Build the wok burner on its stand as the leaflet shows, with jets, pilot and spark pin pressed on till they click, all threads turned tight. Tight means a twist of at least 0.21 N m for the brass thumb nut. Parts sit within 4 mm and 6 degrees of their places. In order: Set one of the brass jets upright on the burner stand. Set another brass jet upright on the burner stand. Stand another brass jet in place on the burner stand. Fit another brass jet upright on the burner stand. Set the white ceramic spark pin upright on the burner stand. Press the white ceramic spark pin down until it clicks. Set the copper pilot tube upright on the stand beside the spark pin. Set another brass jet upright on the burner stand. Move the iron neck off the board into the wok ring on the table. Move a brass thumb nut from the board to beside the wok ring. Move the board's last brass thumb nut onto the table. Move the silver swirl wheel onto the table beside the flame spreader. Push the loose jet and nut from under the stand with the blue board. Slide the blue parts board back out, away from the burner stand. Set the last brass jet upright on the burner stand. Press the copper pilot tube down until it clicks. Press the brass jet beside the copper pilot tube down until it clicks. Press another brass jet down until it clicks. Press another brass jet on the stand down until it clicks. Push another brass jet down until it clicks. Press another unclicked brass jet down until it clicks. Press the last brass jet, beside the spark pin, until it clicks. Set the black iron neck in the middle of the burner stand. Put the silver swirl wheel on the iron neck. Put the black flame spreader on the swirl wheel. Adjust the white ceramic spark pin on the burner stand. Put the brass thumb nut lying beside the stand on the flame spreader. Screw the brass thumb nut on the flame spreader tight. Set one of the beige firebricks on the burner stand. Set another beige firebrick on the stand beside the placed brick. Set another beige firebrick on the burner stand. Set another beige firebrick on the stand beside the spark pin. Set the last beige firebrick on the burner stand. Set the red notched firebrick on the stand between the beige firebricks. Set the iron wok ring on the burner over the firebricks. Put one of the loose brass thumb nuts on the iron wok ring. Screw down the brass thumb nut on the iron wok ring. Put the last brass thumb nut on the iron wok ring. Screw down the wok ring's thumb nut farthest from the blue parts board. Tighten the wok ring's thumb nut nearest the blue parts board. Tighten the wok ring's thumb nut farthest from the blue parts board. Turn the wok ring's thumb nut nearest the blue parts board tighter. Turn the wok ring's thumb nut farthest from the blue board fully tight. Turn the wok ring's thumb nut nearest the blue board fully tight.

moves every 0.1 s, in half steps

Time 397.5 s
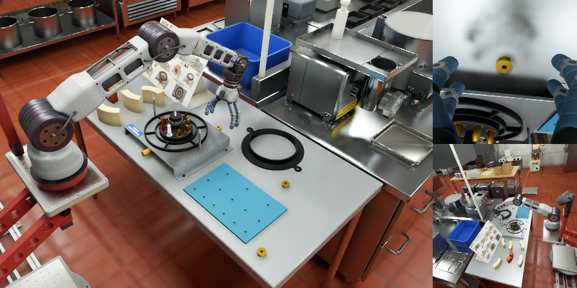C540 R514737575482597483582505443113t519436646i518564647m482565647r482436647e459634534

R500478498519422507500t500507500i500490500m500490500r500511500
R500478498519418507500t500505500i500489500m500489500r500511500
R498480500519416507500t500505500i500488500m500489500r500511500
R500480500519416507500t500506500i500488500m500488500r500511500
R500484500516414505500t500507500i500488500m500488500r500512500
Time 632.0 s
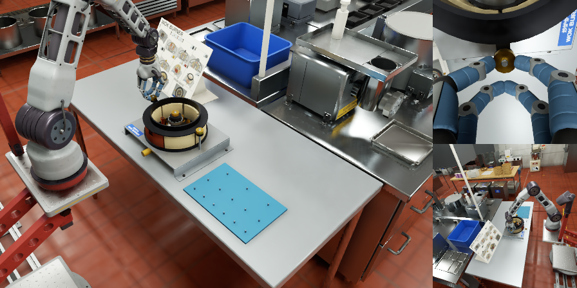C540 R440715583500600500423500436020t518482645i518518646m482503645r482495645e409585525

R500498500500504500500m500449441r500550446
R500498500500514500500i500443449m500449442
R502498502500526500500t501543469
R504498502500532500500
R504498502500532500500
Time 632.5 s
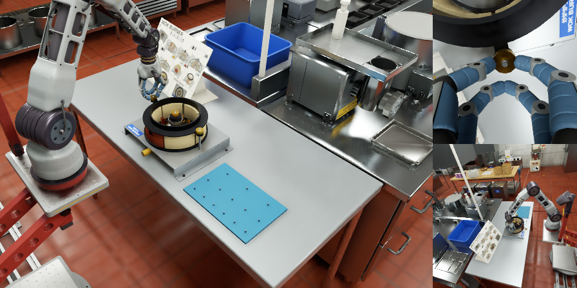C540 R440715583500600500414500448020t517482645i518519646m482503645r482495644e409585526

R502498502500522500500
hold
hold
Rt501535479i500451466m500455460r500543463
Rt500513495i500480493m500481490r500518491
Rt500499500i500500501m500499500r500501500
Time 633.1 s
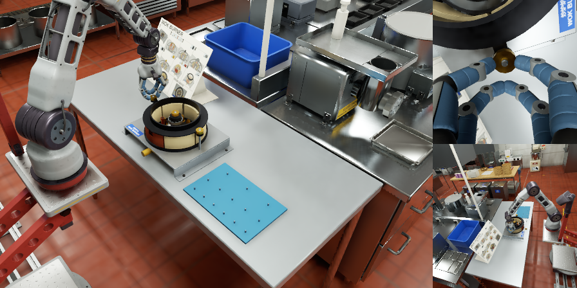C540 R441715583500600500410500455021t517482645i518519646m482504646r482494645e409586526

Rm500500499r500500499
Ri500500499m500500499r500500499
Rt501500499i500500499m500500499
Rt500498500i500502499m500502500r500499500
Rt501493500i500506499m500507500r500492500
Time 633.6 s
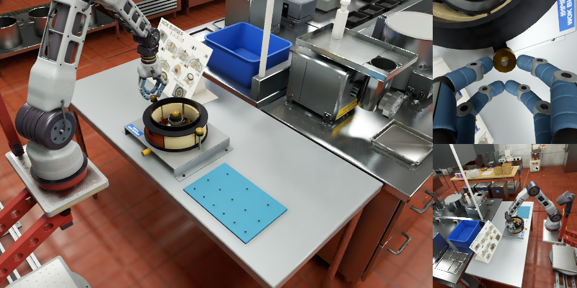C540 R441715583500600500410500457028t517478646i518522646m482507646r482492645e409585526

Rt501489501i500509500m500513500r500485501
Rt501492500i500506500m500516500r500484501
Rt501497500i500502500m500514500
Rt500501500i500499500
Rt500503500i500498500
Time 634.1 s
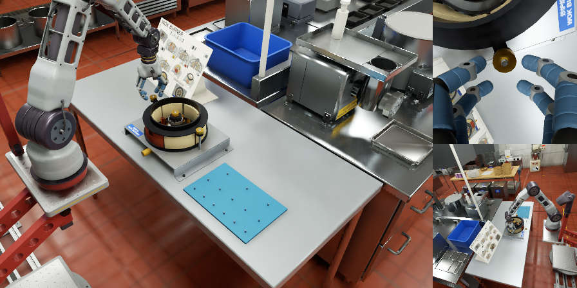C540 R441715583500600500410500457042t518470646i518528646m482525646r482475646e409585526

Ri500497500r500499500
Rt500503500
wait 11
R500498500
R500484500
R504468496
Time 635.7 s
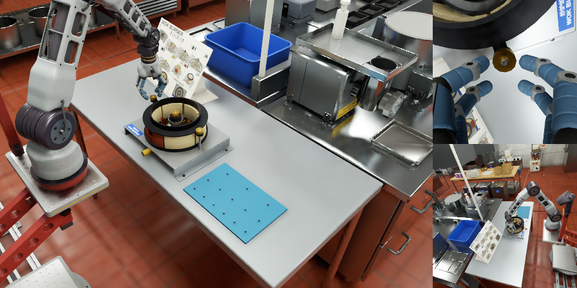C540 R441714583500600500410500457036t518474646i518526646m482525646r482475646e409585525

R526462470500506500500
R554464442500512500500
R573478421500514500500
R580492410500516500500
R586500406500518500500
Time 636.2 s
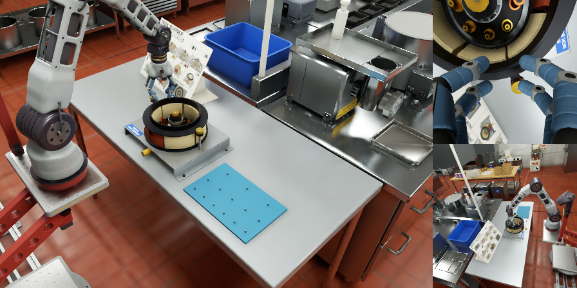C540 R455707568500600500406500466036t518474646i518526646m482525646r482475646e412580514

R585500404500518500500
R586500406498518498500
R584498406498518498500
R586500406498518500500
R586500406500518500500
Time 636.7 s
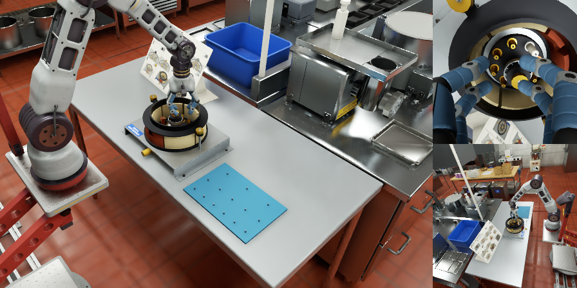C540 R478707542499600500402500482036t518474646i518526646m482525646r482475646e422580503

R582502410500516498500
R571504421498514498500
R545518451498510498500
R519528479
R504522496
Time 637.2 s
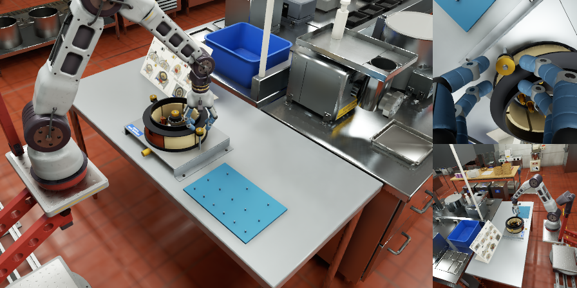C540 R493710526500600500400500493036t518474646i518526646m482525646r482474646e431583497

hold
R498500500500500500500
R500500500
R500500500500502500500
R500504502500510500500
